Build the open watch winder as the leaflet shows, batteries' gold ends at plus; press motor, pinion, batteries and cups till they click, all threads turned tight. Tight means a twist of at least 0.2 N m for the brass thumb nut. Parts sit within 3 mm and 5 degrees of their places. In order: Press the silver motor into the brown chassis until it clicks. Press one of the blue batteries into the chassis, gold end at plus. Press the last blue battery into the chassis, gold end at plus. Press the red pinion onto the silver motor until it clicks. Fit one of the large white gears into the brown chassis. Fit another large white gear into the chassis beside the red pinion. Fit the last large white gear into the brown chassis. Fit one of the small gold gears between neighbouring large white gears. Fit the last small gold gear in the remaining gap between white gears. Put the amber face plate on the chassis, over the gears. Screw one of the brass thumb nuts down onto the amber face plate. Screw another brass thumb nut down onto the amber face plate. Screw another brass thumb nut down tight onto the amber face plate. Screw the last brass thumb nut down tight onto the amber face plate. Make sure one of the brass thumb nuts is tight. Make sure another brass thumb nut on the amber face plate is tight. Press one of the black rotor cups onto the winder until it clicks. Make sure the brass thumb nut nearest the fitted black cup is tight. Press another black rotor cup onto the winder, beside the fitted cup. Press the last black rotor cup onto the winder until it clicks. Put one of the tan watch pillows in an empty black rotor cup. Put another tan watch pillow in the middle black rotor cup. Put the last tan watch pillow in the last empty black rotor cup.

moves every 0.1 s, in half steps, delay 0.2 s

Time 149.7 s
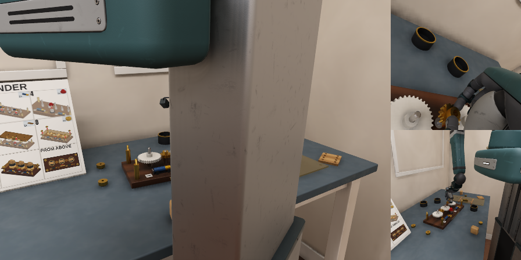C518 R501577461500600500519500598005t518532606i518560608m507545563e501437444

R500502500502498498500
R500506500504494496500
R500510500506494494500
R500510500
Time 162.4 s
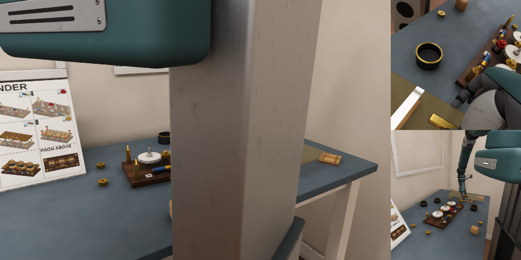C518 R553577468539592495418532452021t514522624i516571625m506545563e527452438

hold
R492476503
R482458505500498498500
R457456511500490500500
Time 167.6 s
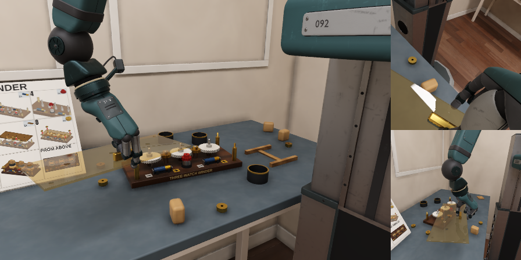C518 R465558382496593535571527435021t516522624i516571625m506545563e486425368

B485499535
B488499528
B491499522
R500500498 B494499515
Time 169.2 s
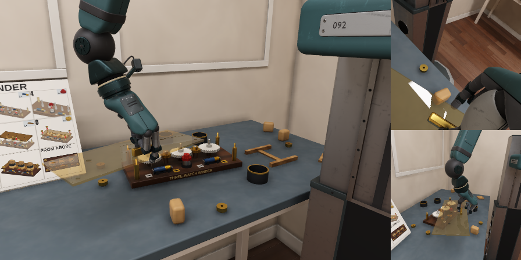C518 R474558397499594535566527430021t516522624i516571625m506545563e494425384

B499499421
B499499419
B499499419
B499499418
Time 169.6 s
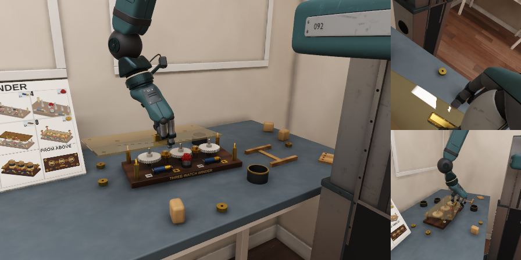C518 R484558421507594535548527417021t516522624i516571625m506545563e501425404

B499499418
B499499420
B499498422
B499498427
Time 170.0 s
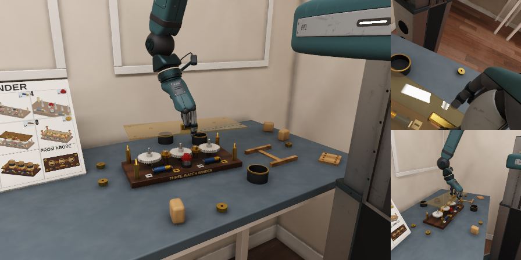C518 R500558442515594532526527407021t516522624i516571625m506545563e513425422

B499498431
B499498436
B499498443
B499498451
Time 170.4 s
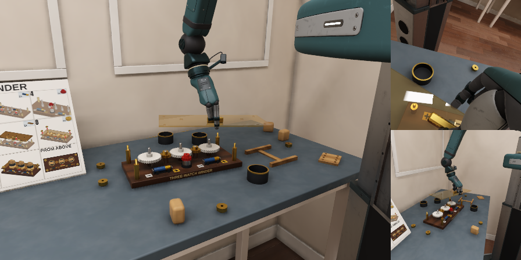C518 R519558458522594528506527404021t516522624i516571625m506545563e526425434

B499498457
B500498465
R497498497 B500498474
R494498498 B500498485
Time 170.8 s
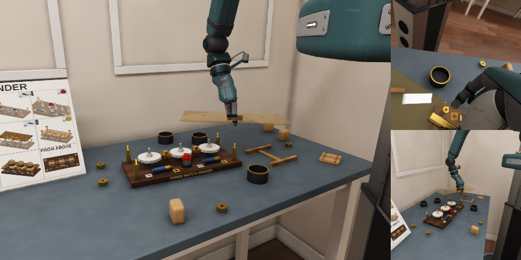C518 R533558465526594524492527404021t516522624i516571625m506545563e536425441

B499498493
hold
R497498497
hold
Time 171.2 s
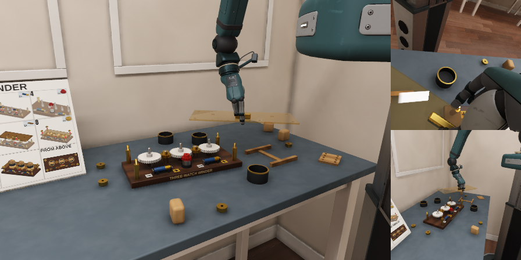C518 R537558467527594523488527404021t516522624i516571625m506545563e538425442

hold
R478500491502494501500 B500500500
R454504480502486501500
R432508470500480500500
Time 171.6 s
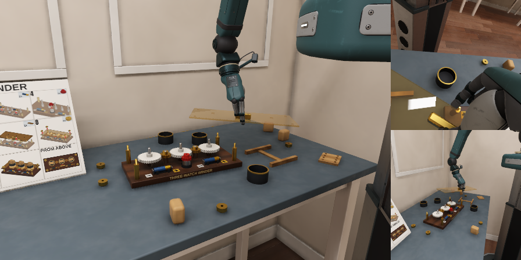C518 R537558467527594523488527404021t516522624i516571625m506545563e537425441

R418508461500474500500
R413508456502472501500
R415510450502472501500
R416512444500470500500
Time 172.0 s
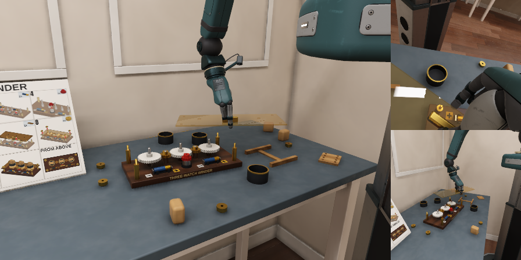C518 R521560460522594527504527404021t516522624i516571625m506545563e524426436

R419512441500470500500
R428510439502472501500
R438510442502476501500
R458516458502482501500
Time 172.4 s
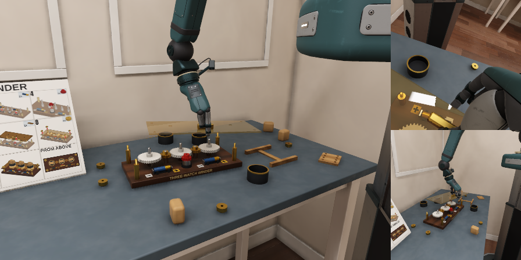C518 R503563448516594531525527407021t516522624i516571625m506545563e510428426

R478522477502488501500
R492516491
hold
hold
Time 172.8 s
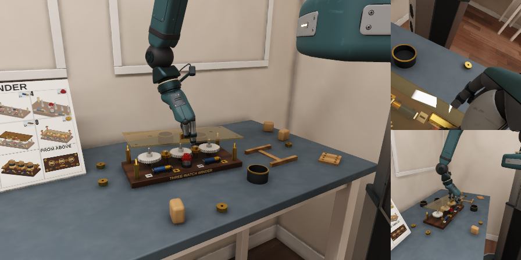C518 R495567440512594533536527411021t516522624i516571625m506545563e504432421

hold
hold
hold
R501498498
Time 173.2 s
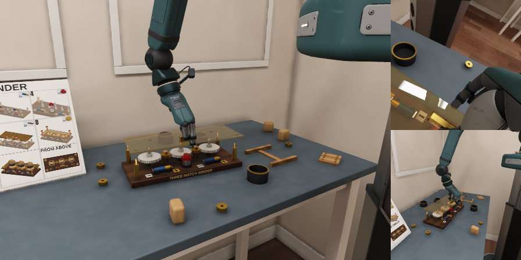C518 R495567440512594533536527411021t516522624i516571625m506545563e504432422

hold
hold
hold
R499500496503496503500
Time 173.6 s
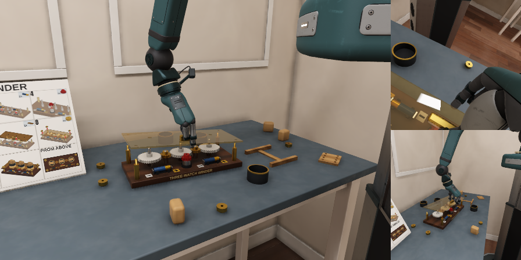C518 R495567440512594533536527411021t516522624i516571625m506545563e504432422

R497502495504494507500
R497500495504492507500
R497500495503494505500
R499500498501496502500
